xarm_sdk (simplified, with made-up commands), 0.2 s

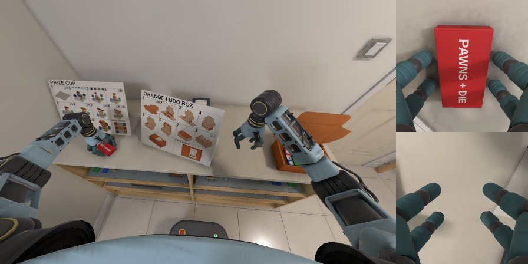R 461 -178 964, 0 0 -100, 0 100 0, 43, tips 19 -30 131, 19 30 131, -19 30 131, -19 -30 131. L 478 543 816, 0 0 -100, -89 45 0, 63, tips 19 40 131, 19 -40 131, -19 -40 131, -19 40 131. Base. Head 4 52. Camera 129 7 1448, 62 4 -79, 7 -100 0
right.set_servo_cartesian([460.6, -178.5, 963.9, -179.9, 0.1, 179.8])
right.set_gripper_position(330)
right.move_thumb(18.8, -29.8, 131.0)
right.move_index(18.6, 29.8, 131.0)
right.move_middle(-18.6, 30.2, 130.9)
right.move_ring(-18.6, -29.7, 130.8)
left.set_servo_cartesian([478.2, 543.5, 815.7, 179.9, 0.1, -116.5])
left.set_gripper_position(480)
left.move_thumb(18.5, 39.6, 130.7)
left.move_index(18.6, -39.7, 130.9)
left.move_middle(-18.6, -39.9, 131.1)
left.move_ring(-18.6, 40.0, 131.0)
base.move(0.0, 0.0, 0.0)
head.move(3.9, 51.7)

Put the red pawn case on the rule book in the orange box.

right.set_servo_cartesian([460.6, -178.4, 963.9, -179.9, 0.1, 179.8])
right.set_gripper_position(327)
right.move_thumb(18.8, -30.2, 130.3)
right.move_index(18.6, 29.7, 131.0)
right.move_middle(-18.6, 29.7, 131.0)
right.move_ring(-18.6, -30.0, 130.9)
left.set_servo_cartesian([478.2, 543.6, 815.8, 179.9, 0.1, -116.5])
left.set_gripper_position(406)
left.move_thumb(18.5, 34.6, 130.7)
left.move_index(18.6, -34.7, 130.9)
left.move_middle(-18.6, -34.9, 131.1)
left.move_ring(-18.6, 35.0, 131.0)
base.move(0.0, -0.1, 0.0)
